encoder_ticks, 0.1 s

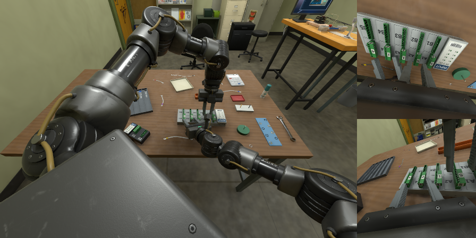R joints 67 -10 -107 83 6 -35 -95, 476 311 42, 44 84 -33, 86 -49 -11, 49. L joints 108 28 -125 83 -65 34 4, 556 263 73, -20 -16 -97, 64 -77 0, 25. Torso joints 677. Camera 106 52 551, 49 45 -74, 68 -74 0
2811,1929,829,2990,2117,1649,962,49,3272,2370,622,2987,1314,2430,2091,25,677

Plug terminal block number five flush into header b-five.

2804,1927,839,2973,2074,1662,991,50,3266,2367,620,2971,1315,2439,2086,25,676
